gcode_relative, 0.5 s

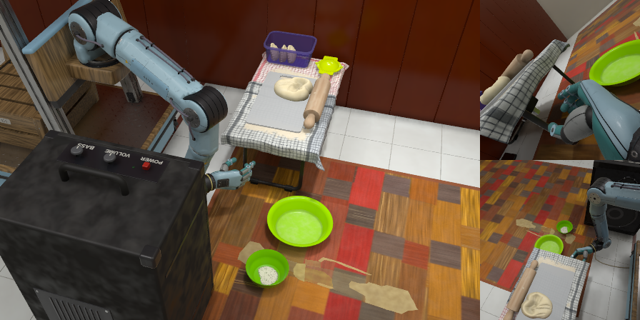R 716 2 153, 7 98 -17, 100 -8 0, 41, tips 15 24 124, 21 92 127, 4 69 125, -12 71 122, -28 73 109. Camera 1102 -1216 1382, -22 69 -69, 96 29 -1

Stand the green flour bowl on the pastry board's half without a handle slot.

G91 G1 X0.0 Y0.0 Z0.0 A0.0 B0.0 C0.0 S35.7
M100 (index) -0.1 -12.7 0.3
M100 (little) 0.0 -1.0 0.0
